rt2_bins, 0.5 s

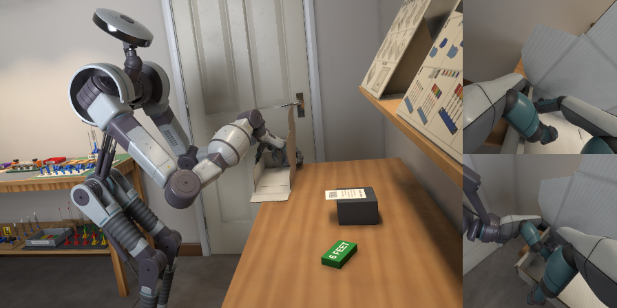R 628 166 45, -24 28 -93, 95 26 -16, 100, tips 19 -3 153, 29 117 155, 6 118 155. L 699 157 46, 10 -90 -43, -96 -21 21, 83, tips 35 -9 153, 30 -112 154, 6 -113 154. Base. Camera 872 -1487 495, -24 94 -23, 97 22 -13

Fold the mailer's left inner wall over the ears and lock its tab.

0 124 127 125 129 146 128 48 130 128 129 129 129 128 128 128 128 128 128 128 128 128 128 109 128 128 128 128 128 128 128 128 128 128 128 128
